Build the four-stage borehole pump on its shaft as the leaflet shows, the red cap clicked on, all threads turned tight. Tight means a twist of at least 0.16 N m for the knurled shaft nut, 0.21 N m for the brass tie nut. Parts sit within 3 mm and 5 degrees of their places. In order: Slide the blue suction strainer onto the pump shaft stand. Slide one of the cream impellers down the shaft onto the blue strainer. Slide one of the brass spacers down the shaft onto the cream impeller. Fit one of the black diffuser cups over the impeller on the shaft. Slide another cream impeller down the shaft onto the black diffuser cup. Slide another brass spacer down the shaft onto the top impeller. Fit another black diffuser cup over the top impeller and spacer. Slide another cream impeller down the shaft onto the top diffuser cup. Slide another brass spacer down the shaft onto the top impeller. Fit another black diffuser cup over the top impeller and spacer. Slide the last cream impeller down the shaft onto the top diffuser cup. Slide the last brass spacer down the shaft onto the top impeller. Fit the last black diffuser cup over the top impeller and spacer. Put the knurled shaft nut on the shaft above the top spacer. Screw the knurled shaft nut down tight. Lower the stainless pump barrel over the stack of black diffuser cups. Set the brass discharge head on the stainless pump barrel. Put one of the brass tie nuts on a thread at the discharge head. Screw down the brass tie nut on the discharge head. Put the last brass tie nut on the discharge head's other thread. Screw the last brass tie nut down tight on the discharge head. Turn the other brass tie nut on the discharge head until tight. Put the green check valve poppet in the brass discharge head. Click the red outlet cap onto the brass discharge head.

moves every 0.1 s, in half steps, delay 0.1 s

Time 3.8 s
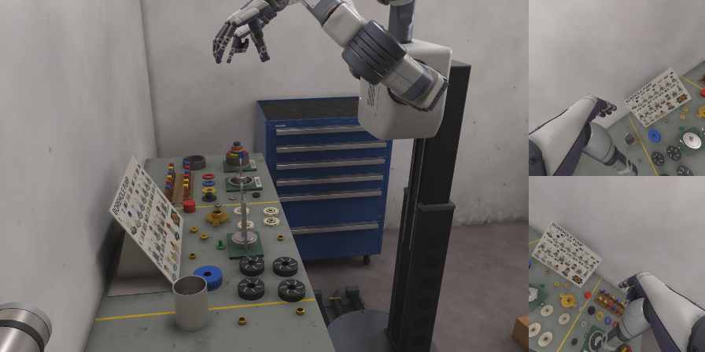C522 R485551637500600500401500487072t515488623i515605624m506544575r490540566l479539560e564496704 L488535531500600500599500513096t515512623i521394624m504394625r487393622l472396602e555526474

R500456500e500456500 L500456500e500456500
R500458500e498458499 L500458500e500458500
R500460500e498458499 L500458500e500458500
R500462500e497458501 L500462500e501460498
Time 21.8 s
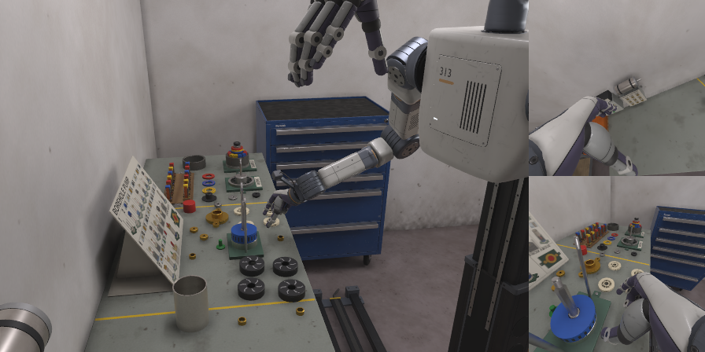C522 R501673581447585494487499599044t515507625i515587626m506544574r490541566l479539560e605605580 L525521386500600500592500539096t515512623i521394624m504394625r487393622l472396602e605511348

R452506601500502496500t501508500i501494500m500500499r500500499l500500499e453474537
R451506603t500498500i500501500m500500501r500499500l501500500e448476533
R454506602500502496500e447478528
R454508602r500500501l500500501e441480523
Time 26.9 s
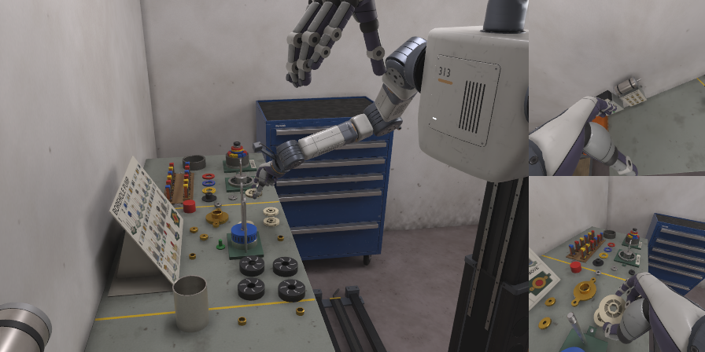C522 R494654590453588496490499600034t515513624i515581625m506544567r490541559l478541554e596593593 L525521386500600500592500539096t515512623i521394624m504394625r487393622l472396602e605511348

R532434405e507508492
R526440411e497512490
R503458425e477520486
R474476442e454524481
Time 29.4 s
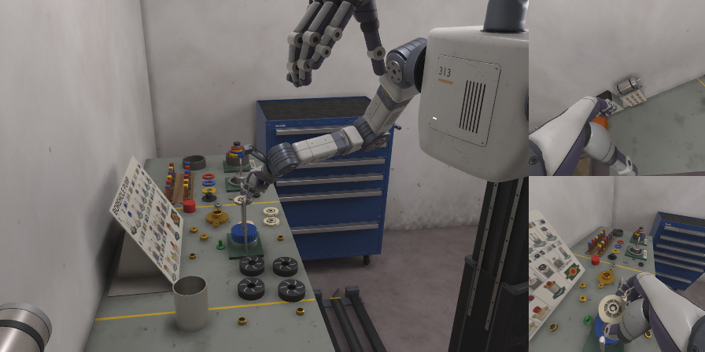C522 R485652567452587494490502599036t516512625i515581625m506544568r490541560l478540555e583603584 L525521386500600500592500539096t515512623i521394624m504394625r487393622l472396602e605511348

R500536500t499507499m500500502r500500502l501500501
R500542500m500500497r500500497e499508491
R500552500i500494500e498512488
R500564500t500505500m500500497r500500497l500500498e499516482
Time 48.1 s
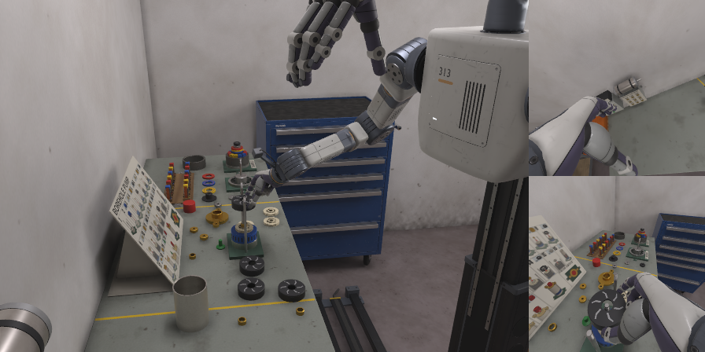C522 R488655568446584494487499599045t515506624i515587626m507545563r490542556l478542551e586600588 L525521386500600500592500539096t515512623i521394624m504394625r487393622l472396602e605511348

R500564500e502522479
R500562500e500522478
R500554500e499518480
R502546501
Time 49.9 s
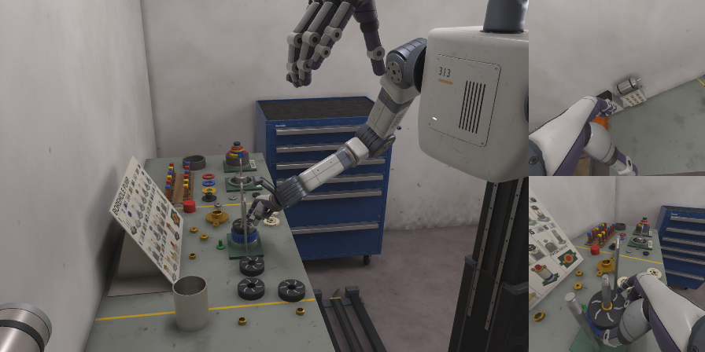C522 R488673568446584494487499599052t515501624i515592626m507544572r490540562l478539556e586606581 L525521386500600500592500539096t515512623i521394624m504394625r487393622l472396602e605511348

R526488504
R550478510i500496500e536476528
R571470516500502500500t500502500e552464536
R575476533500510496500t501508500i501492500m500500498r500500499l501500499e551464534
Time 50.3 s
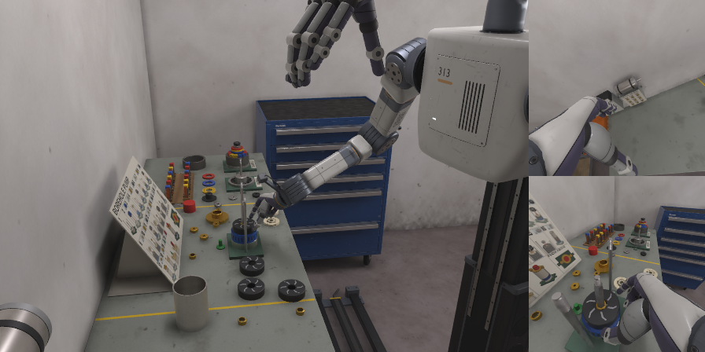C522 R494670569446584494487499599045t515506624i515588626m507543574r490540566l478539560e593602586 L525521386500600500592500539096t515512623i521394624m504394625r487393622l472396602e605511348

R560488553497520490500t500503500i500498500m499500500r500500501l501500500e536474523
R536504575497530486500t500499500i500501500m500500501e513486512
R515518590497538481500t500496500r500500501e490498503
R502530600496544479500e470510494
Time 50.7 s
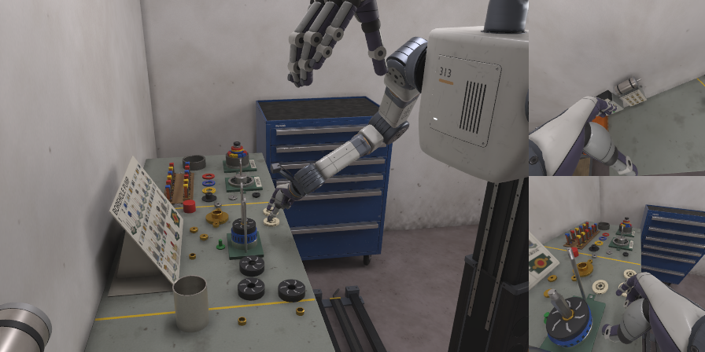C522 R506669581451587500503501600041t515509624i515586626m506543574r490540566l479539559e597598589 L525521386500600500592500539096t515512623i521394624m504394625r487393622l472396602e605511348

R499536601494548478500e458516487
R500544591494548478500e448524479
R500554578496548477500e436530467
R500556554498542480500
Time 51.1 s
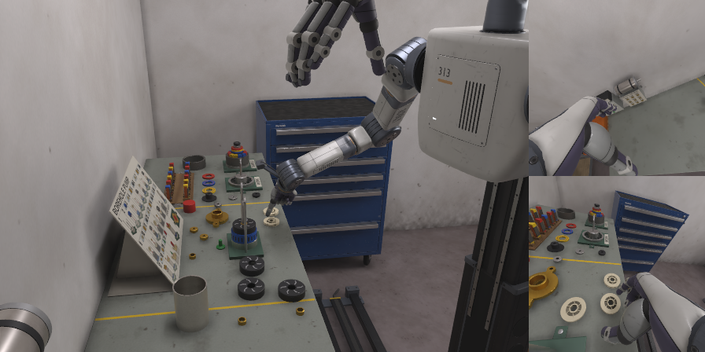C522 R506677601467594510535503594043t515507625i515587626m507543574r490540566l479539560e587603585 L525521386500600500592500539096t515512623i521394624m504394625r487393622l472396602e605511348

R499548528497530486500
R499532508497518492500
R500516500
R501504498501502498500
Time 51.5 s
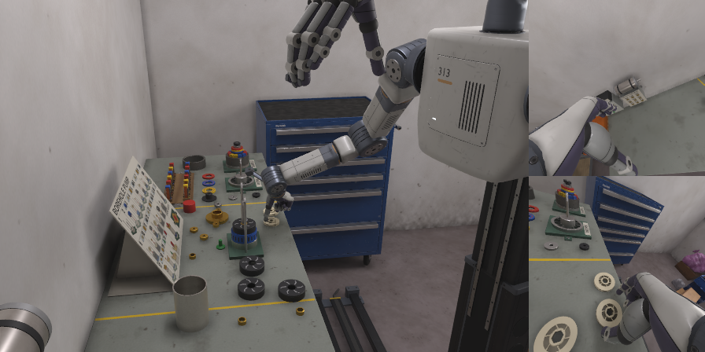C522 R506686607478597513553501585043t515507625i515587626m507543575r490540566l479539560e579606580 L525521386500600500592500539096t515512623i521394624m504394625r487393622l472396602e605511348

hold
R500498500
hold
hold
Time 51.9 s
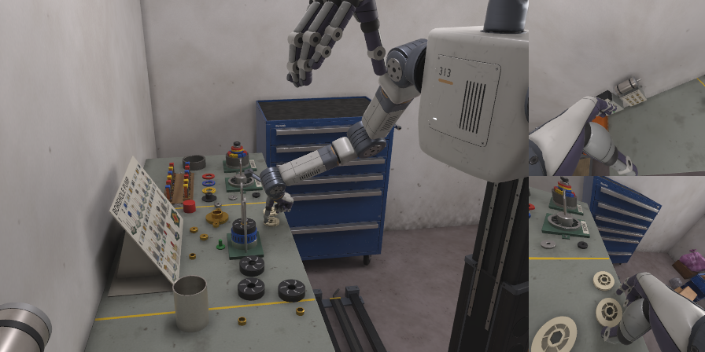C522 R507686606478597514553500585043t515507625i515587626m507543575r490540566l479539560e579607580 L525521386500600500592500539096t515512623i521394624m504394625r487393622l472396602e605511348

hold
hold
R499510502
R499520502
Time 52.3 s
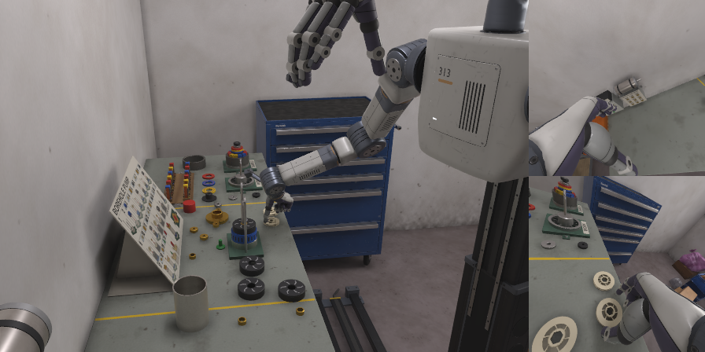C522 R507687607478597514553500585043t515507625i515587626m507543575r490540566l479539560e579607579 L525521386500600500592500539096t515512623i521394624m504394625r487393622l472396602e605511348

R499528502
R499524502500498500500
R500516500
hold
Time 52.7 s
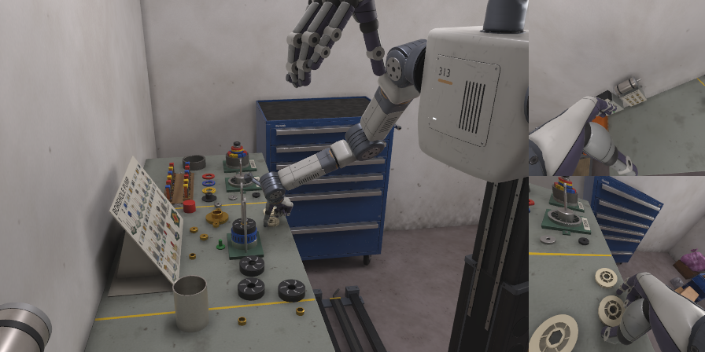C522 R506691607478597513552500586043t515507625i515587626m507543575r490540566l479539560e578608577 L525521386500600500592500539096t515512623i521394624m504394625r487393622l472396602e605511348

hold
Rt500505500i500496500
hold
Ri500496500
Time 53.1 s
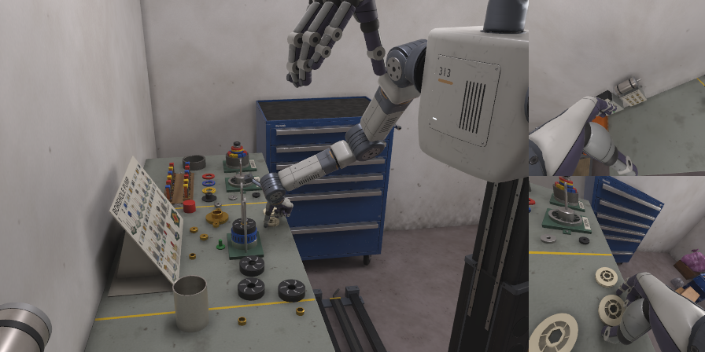C522 R506691607478597513552500586039t515510625i515584626m507543575r490540566l479539560e578608577 L525521386500600500592500539096t515512623i521394624m504394625r487393622l472396602e605511348

Rt500504500i500496500
Ri500496500
Rt500503500i500496500
Rt499500500i500499500
Rt500505500i501495500m500500498r500500498l500500499
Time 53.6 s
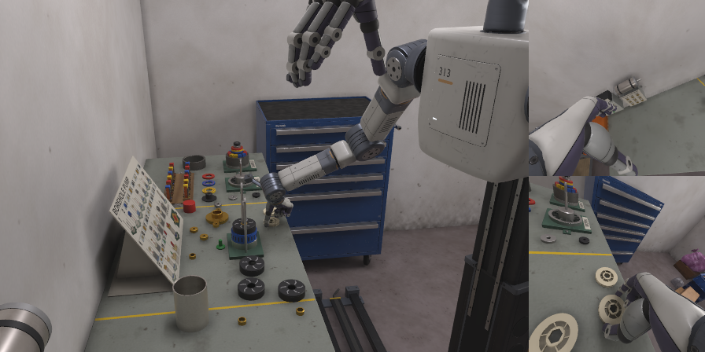C522 R507691607478597513552500586035t516512625i515580626m507543575r490540566l479539560e578608577 L525521386500600500592500539096t515512623i521394624m504394625r487393622l472396602e605511348

Rm500500497r500500497l500500497
Rt500506499i500494499m500500497r500500497
Rt500507499i500494499m500500497r500500497l500500497
Rm500500497r500500497
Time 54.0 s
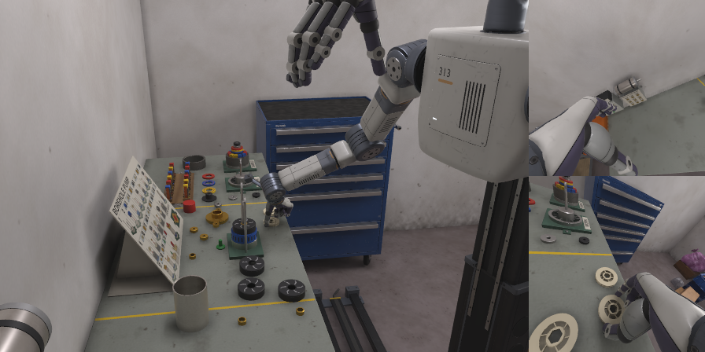C522 R507691607478597513552500586034t515512624i515579625m507543571r490540563l479539557e578608577 L525521386500600500592500539096t515512623i521394624m504394625r487393622l472396602e605511348

Rm500500497r500500497l500501498
Rm500500497r500501498l500501498
R500492500
R500478500
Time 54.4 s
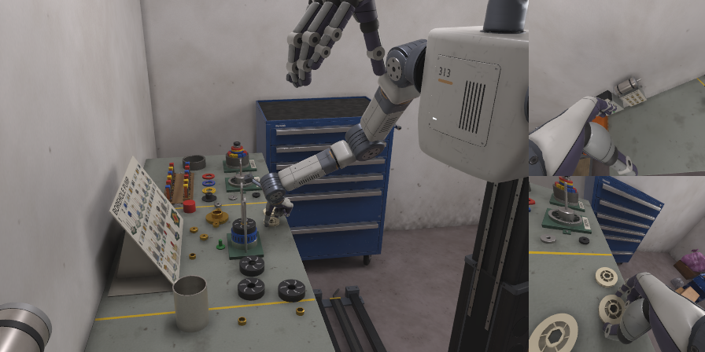C522 R507691607478597513552500586034t515513624i515579625m507543568r490541560l478540554e578608577 L525521386500600500592500539096t515512623i521394624m504394625r487393622l472396602e605511348

R499454502
R498430499e519474534
R496412494500492500500e521466543
R490404483500482500500e522460546
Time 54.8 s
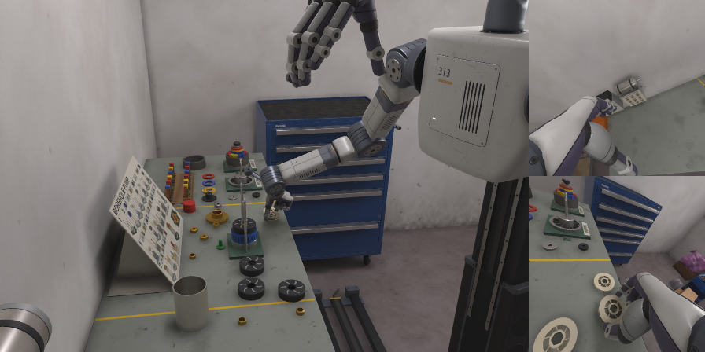C522 R506681607478597513552500586034t515513624i515579625m507543567r490541560l478540554e582603583 L525521386500600500592500539096t515512623i521394624m504394625r487393622l472396602e605511348

R484400472500470500500
R477402462500458500500
R475406455500452500500
R472406452500450500500e508444544
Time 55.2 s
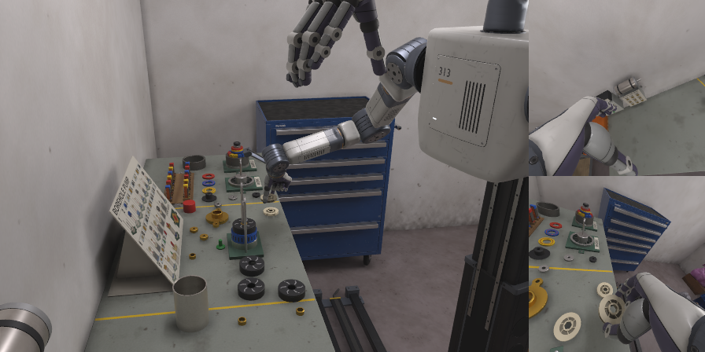C522 R503661600475597508530500595034t515513624i515579625m507543567r490541560l478540554e586594592 L525521386500600500592500539096t515512623i521394624m504394625r487393622l472396602e605511348

R470412451500450500500e500442541
R466416447500446500500e496444537
R463426437498446499500e489452528
R458438429498444499500e478458521
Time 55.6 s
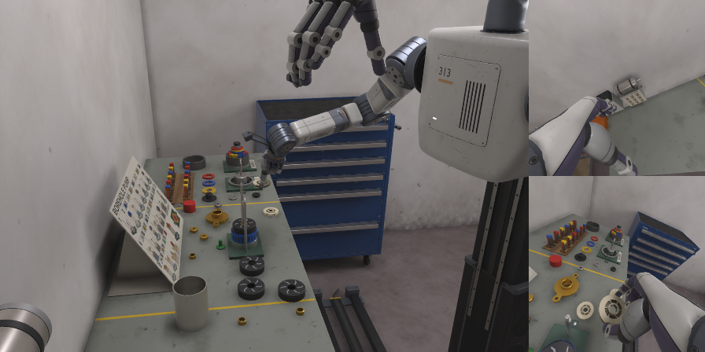C522 R497643589474597499494499600034t515513624i515579625m507543567r490541560l478540554e585583600 L525521386500600500592500539096t515512623i521394624m504394625r487393622l472396602e605511348

R453458420500446500500e466468514
R451484419500450500500e456478506
R456512428500460500500
R469538448500472500500
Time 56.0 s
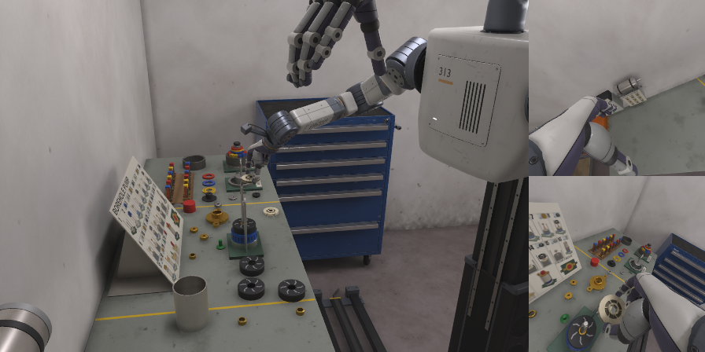C522 R487636573477597490459500591034t515513624i515579625m507543567r490541560l478540554e577579601 L525521386500600500592500539096t515512623i521394624m504394625r487393622l472396602e605511348

R484552472497484501500
R494548489
R500534500
R502516501500500500500
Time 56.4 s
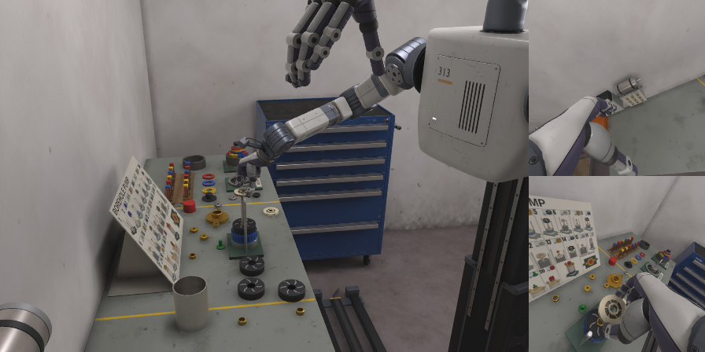C522 R484645568478597487450500587034t515513624i515579625m507543567r490541560l478540554e575583599 L525521386500600500592500539096t515512623i521394624m504394625r487393622l472396602e605511348

hold
hold
hold
hold
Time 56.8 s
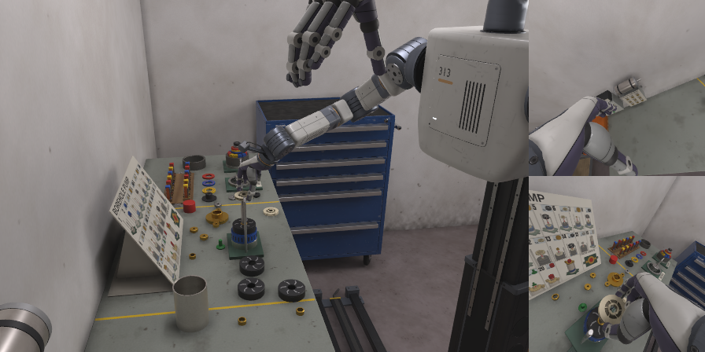C522 R484646568478597487450500587034t515513624i515579625m507543567r490541560l478540554e575583598 L525521386500600500592500539096t515512623i521394624m504394625r487393622l472396602e605511348

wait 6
R498506499500496500500t500503500i500497500
R496512498502494501500t500501500i500499500e496498500
R496520498t500501500e496502498
R498524499t500501500i500499500
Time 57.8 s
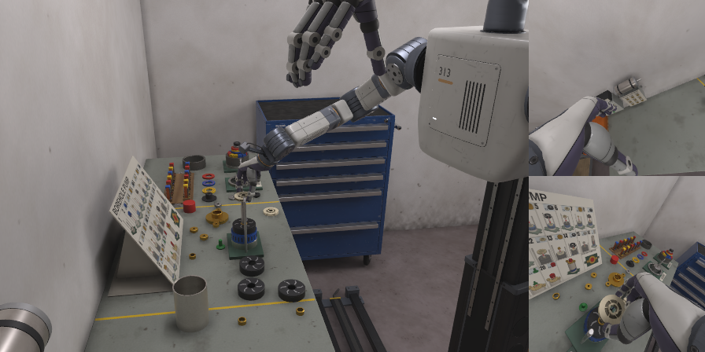C522 R484648568478597487448499585035t515512624i515580625m507543567r490541560l478540554e575583598 L525521386500600500592500539096t515512623i521394624m504394625r487393622l472396602e605511348

R500528500
R500528500
R500528500t500502500m500500507r500499506l500499506
R500530500t500507500i501494500m500500506r500499505l501499504
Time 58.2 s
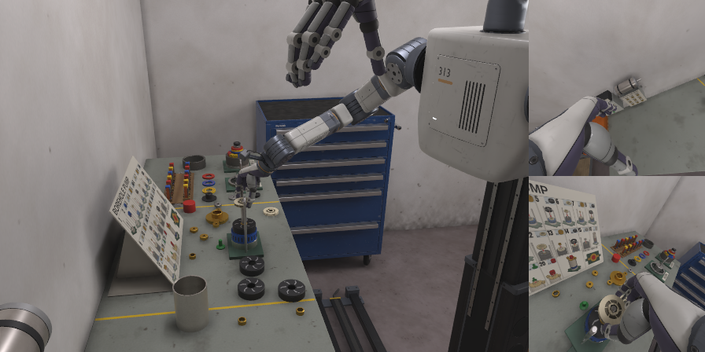C522 R484653568478597487448499585035t515512624i515580625m507543567r490541560l478540554e575586596 L525521386500600500592500539096t515512623i521394624m504394625r487393622l472396602e605511348

R500540500m500501501r500500501l501500501
R500550500m500500497r500500497
R500554500l500500498
R500548500i500495499m500500497r500501498l500500498e500520485
